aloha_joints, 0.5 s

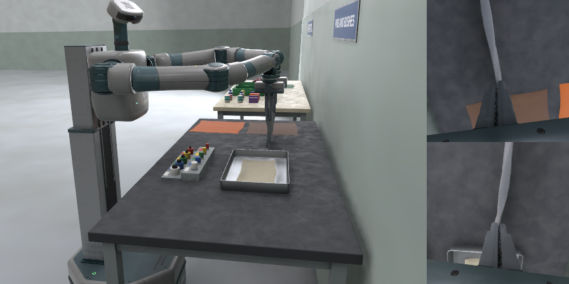R joints 89 -5 -80 54 83 -98 -26, 699 107 156, 1 0 -100, 100 -8 1, 2. L joints 98 39 -97 77 96 -89 -57, 715 306 156, 0 0 -100, -100 8 0, 2. Torso joints 658. Base. Camera 737 -1613 534, -16 95 -28, 99 17 -1
[1.710, 0.675, -1.696, 1.335, 1.681, -1.558, -0.995, 0.02, 1.560, -0.095, -1.390, 0.950, 1.449, -1.703, -0.456, 0.02, 0.658, 0.000, 0.000, 0.000]

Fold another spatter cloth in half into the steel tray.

[1.768, 0.549, -1.667, 1.354, 1.695, -1.583, -0.832, 0.00, 1.604, 0.109, -1.351, 1.172, 1.462, -1.759, -0.458, 0.00, 0.657, 0.000, 0.000, 0.000]
